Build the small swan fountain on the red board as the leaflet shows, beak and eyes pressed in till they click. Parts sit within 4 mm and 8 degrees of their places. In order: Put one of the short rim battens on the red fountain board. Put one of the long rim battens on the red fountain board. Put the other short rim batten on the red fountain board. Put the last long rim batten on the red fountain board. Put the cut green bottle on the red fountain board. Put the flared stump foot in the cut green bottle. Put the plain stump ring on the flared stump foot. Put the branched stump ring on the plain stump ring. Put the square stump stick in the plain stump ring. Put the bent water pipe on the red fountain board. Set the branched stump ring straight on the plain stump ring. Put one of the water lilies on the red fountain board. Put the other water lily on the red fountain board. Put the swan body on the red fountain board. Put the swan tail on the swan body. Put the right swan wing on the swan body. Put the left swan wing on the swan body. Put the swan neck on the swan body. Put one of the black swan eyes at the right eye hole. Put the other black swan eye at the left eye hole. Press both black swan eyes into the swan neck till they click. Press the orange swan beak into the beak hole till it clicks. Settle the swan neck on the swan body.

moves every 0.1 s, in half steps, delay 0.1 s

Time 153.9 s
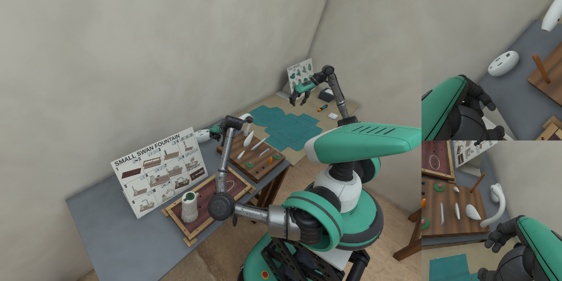C542 R632654505501600499400501494031t515523625i523569625m506570625r490540566l479539560e697666471 L520673440499600499548499412012t515472624i516434625m506457574r490460565l478461559e518677351

L547496597502480500500t500502501i499498501m500500501r500500501
L547496597502480500500e544464581
L547496595502480500500e544448571
L544502587502482500500e542440557
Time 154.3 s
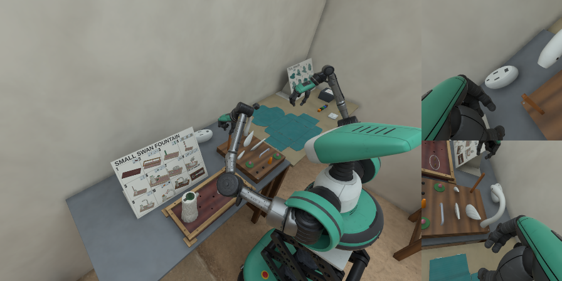C542 R632654505501600499400501494031t515523625i523569625m506570625r490540566l479539560e697666471 L530672462499600499560500420014t515474625i515432626m506457574r490460566l479461560e527670370

L528524557502488500500e527472531
L511544526502494500500e508508510
L500536508
hold
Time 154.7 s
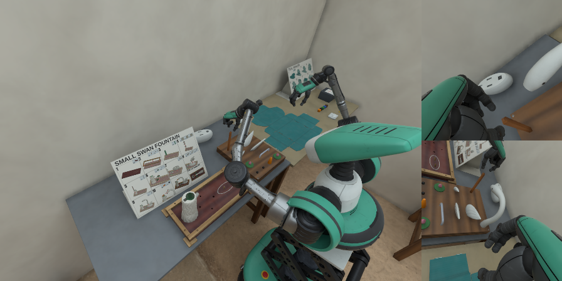C542 R632655505501600499400500494031t515523625i523569625m506570625r490540566l479539560e697666471 L536678472499600499567500425014t515474625i515432626m506457574r490460566l479461560e533664378

hold
hold
L500500498
hold
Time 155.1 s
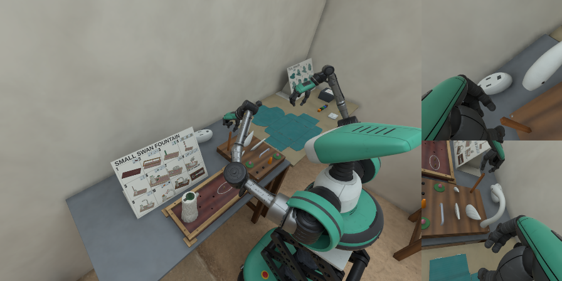C542 R632654505500600499400500494031t515523625i523569625m506570625r490540566l479539560e697666471 L536678472499600500567501425014t515474625i515432626m506457574r490460566l479461560e533665378

L498510500
L498524500500498498500
L500536500
L500538500
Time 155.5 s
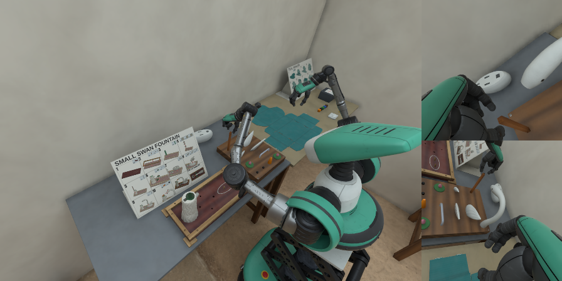C542 R632654505501600499400500494031t515523625i523569625m506570625r490540566l479539560e697666471 L535681472500600500567500426014t515474625i515432626m506457574r490460566l479461560e533666378

L500528498
hold
L502502500
hold
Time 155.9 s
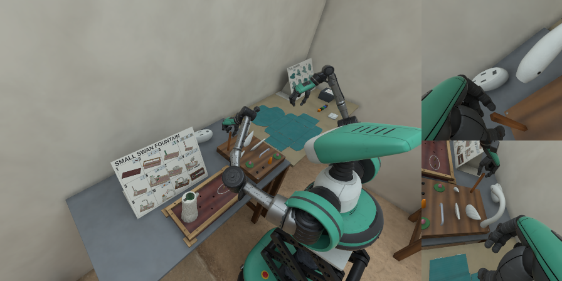C542 R632654505501600499400501494031t515523625i523569625m506570625r490540566l479539560e697666471 L535686472500600500567500426014t515474625i515432626m506457574r490460566l479461560e532670377

L500500500
Lt500493500i501507500
hold
Li501508500
Lt500494499i500507499
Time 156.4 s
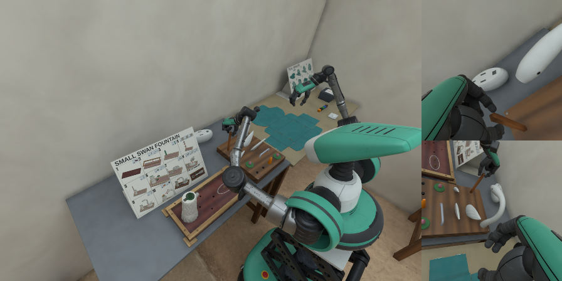C542 R632654505501600499400500494031t515523625i523569625m506570625r490540566l479539560e697666471 L535687472500600500567500426008t515470625i516437626m506457574r490460566l479461560e532670377

Lt500495500i500507500
Lt500495500i501506500
Lt500499499i500503499
Lt500493497i501508496m500500498r500500498l500500499
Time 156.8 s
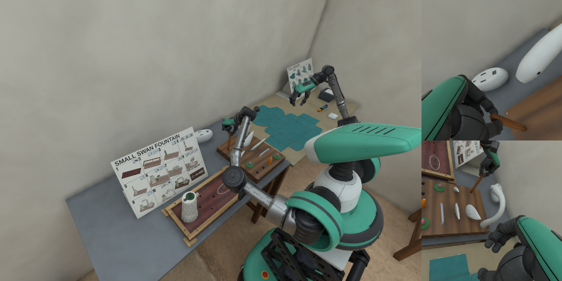C542 R632654505501600499400500494031t515523625i523569625m506570625r490540566l479539560e697666471 L535686472500600500567500426000t515465625i516443627m506457574r490460566l479461560e532670377

Lt501488495i502512494m500500497r500500497l500500497
Lt501485495i502513495
L500498500t502486495m500500497r500500497l501500497
L500496500m500500497r500500497l501499497
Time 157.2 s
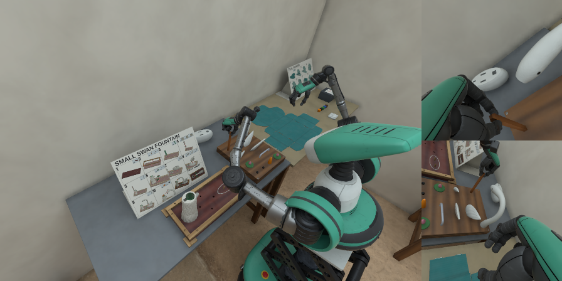C542 R632654505501600499400500494031t515523625i523569625m506570625r490540566l479539560e697666471 L535686472500600500567500426000t515464624i516445625m506457572r490460564l479461557e532670377

L500482500t502487496m500500497
L500464498m500500497r500500497l500500498
L502450498m500500497r500500497l500500498
L500444498
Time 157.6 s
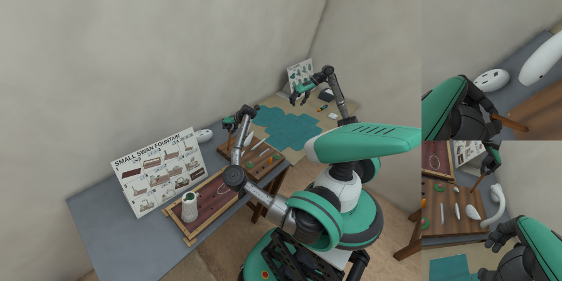C542 R632654505501600499400501494031t515523625i523569625m506570625r490540566l479539560e697666471 L535683472500600500567500426000t515464624i516444625m506456569r490460561l479460554e533668377

L492442484m500500497r500499497l500499498
L481446460e475466471
L468452437e457466445
L458460417m500499498r499499499l500499499
